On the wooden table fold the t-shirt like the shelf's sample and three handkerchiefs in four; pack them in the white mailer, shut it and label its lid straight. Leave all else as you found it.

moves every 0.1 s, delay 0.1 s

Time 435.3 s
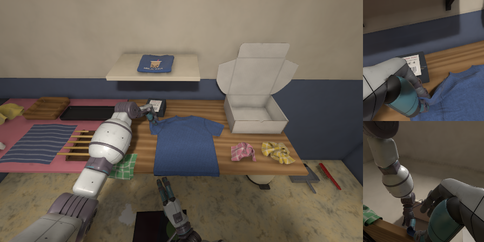C543 R480680335457508590496400507044t521526653i530590655m506590654e595655235 L464670431539592506503505400000t518454654i531439654m506437653e421636290 E500543

hold
hold
hold
R500496501497501499500i500499500m500499500
R501491502493502497500t500503500i500496500m500496500
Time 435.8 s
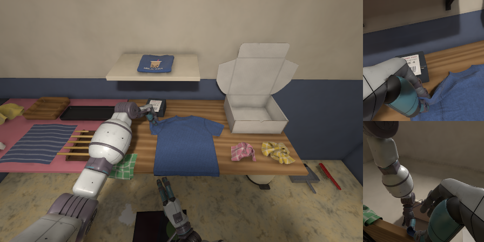C543 R480680335457509590496400508044t521526653i530590655m506590654e595655234 L464670431539592506503505400000t518454654i531439654m506437653e421636290 E500543

R502486503489503496500i500498500m500499500
R502483504486504495500t500501500m500499500
R501480505485505494500i500499500
R501480505485505494500t500504499i500496499m500497499
R501481505484504494500t500500501i500499500m500499500
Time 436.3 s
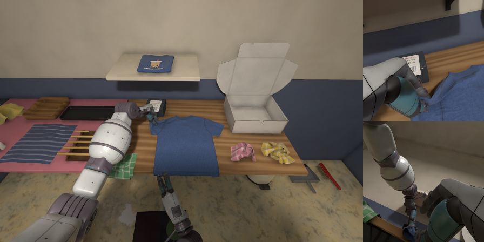C543 R481672337465532588489405530039t521528653i530587655m506588654e597655221 L464670431539592506502505400000t518454654i531439654m506437653e421636290 E500543

R501482506484504494500t500501500i500499500
R500484506486503493500t500505500i500496500m500498500
R499485506488503493500t500501500i500501500m500499500
R498487508489500491500i500501500
R497490509490496489500
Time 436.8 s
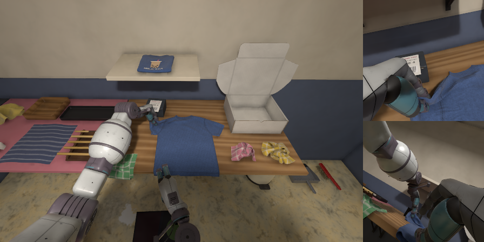C543 R481665340475557578481418554033t521532653i530584654m506586654e586658208 L464670431539592506503505400000t518454654i531439654m506437653e421636290 E500543

R497493511491493488500
R497495511491492487500t500499500
R495496511491492487500
R494497511491492487500
R494497511490492487500
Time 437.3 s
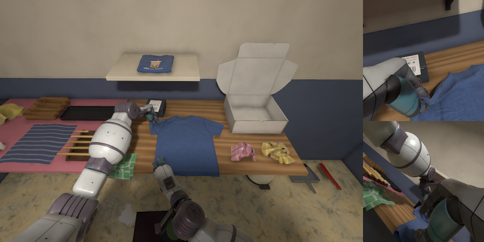C543 R479663345482574565457434562036t521530653i530586654m506586654e599653236 L464671431538592506503505400000t518454654i531439654m506437653e421636290 E500543

R495496511490493487500
R495496511490493487500
R494497510490492487500
R494497510490492487500
R494499509491493487500
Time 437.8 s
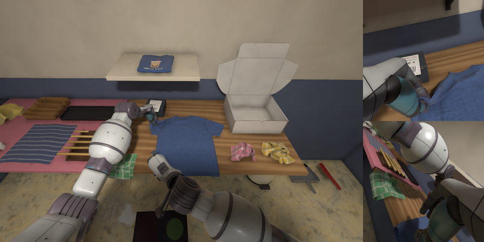C543 R477662350494586550435458564036t521530653i530586654m506586654e602643264 L464670431538592506503505400000t518454654i531439654m506437653e421636290 E500543

R494500509491490490500
R495501508491487493500
R497501507492485496500e511471536
R497503506492485497500
R497504506491485496500
